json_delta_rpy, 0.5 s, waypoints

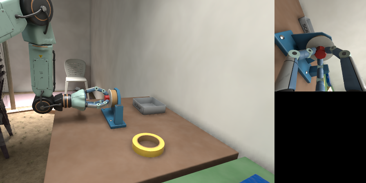R 466 272 94, 100 -7 0, -5 -74 67, 25, tips 0 -20 145, 19 10 146, -17 9 145. Base. Camera 255 -418 327, 47 85 -25, 88 -46 8

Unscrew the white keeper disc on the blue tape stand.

{"arm": {"position": {"x": -2.1, "y": 0.9, "z": 1.9}, "rotation": {"roll": -63.3, "pitch": 4.3, "yaw": -2.2}, "grip": 0.16, "thumb": {"thumb_x": 0.0, "thumb_y": 30.3, "thumb_z": -19.6}, "index": {"index_x": -37.9, "index_y": -25.3, "index_z": -33.5}, "middle": {"middle_x": 39.8, "middle_y": -16.9, "middle_z": -32.9}}}
